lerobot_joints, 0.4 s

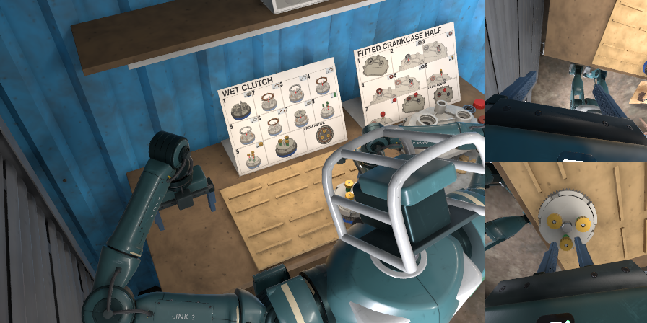R joints 90 56 -90 122 -90 90 167, 380 -209 108, 0 0 -100, 98 -19 0, 33. L joints 135 68 -98 111 -60 115 -131, 336 319 338, 0 -1 -100, 0 -100 1, 110. Torso joints 392. Base. Camera -271 389 1126, 65 -23 -73, -39 -92 -6
{"right_j1.pos": 89.9, "right_j2.pos": 56.2, "right_j3.pos": -90.2, "right_j4.pos": 122.3, "right_j5.pos": -90.4, "right_j6.pos": 89.8, "right_j7.pos": 167.1, "right_grip.pos": 30, "left_j1.pos": 135.3, "left_j2.pos": 68.4, "left_j3.pos": -97.9, "left_j4.pos": 111.3, "left_j5.pos": -60.3, "left_j6.pos": 114.6, "left_j7.pos": -131.4, "left_grip.pos": 100, "t1.pos": 392.0, "forward.pos": 0.0, "left.pos": 0.0, "turn_left.pos": 0.0}

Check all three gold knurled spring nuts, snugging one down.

{"right_j1.pos": 91.4, "right_j2.pos": 55.3, "right_j3.pos": -88.4, "right_j4.pos": 122.2, "right_j5.pos": -88.1, "right_j6.pos": 91.8, "right_j7.pos": 157.3, "right_grip.pos": 30, "left_j1.pos": 135.3, "left_j2.pos": 68.3, "left_j3.pos": -97.9, "left_j4.pos": 111.3, "left_j5.pos": -60.3, "left_j6.pos": 114.6, "left_j7.pos": -131.4, "left_grip.pos": 100, "t1.pos": 392.0, "forward.pos": 0.0, "left.pos": 0.0, "turn_left.pos": 0.0}
